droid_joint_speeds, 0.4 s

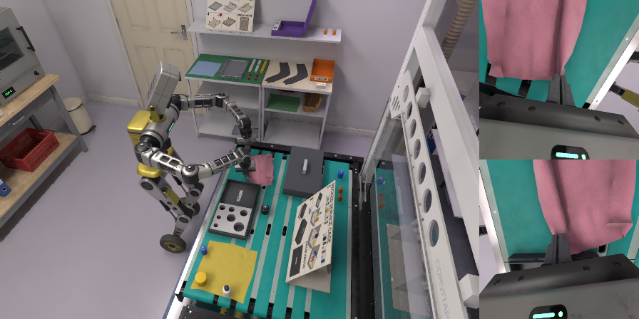R joints 87 21 -88 63 -86 80 -59, 568 -86 40, 3 20 -98, 98 18 7, 2. L joints 83 28 -83 80 -94 79 -31, 537 91 40, 10 -21 -97, -99 -14 -7, 2. Torso joints 413. Base. Camera 826 -1231 1370, -18 68 -71, 98 21 -4

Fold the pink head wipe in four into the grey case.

[0.28, 0.00, 0.06, 0.14, -0.18, -0.08, 0.28, 0.95, 0.26, 0.04, 0.12, -0.11, -0.07, -0.01, -0.30, 1.00, 0.000, 0.000, 0.000, 0.000]
